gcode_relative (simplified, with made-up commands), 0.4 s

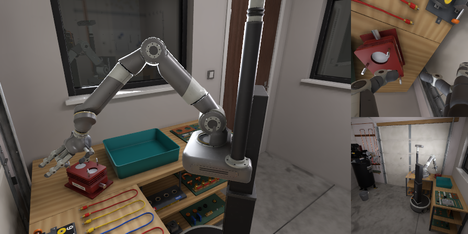R 682 216 201, 38 4 -92, 38 90 20, 50, tips 0 -38 159, 30 122 159, 0 35 162, -30 125 157. Base. Camera -19 866 753, 26 -90 -35, -96 -28 0

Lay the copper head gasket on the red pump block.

M100 (base) -13.7 0.3 -3.2
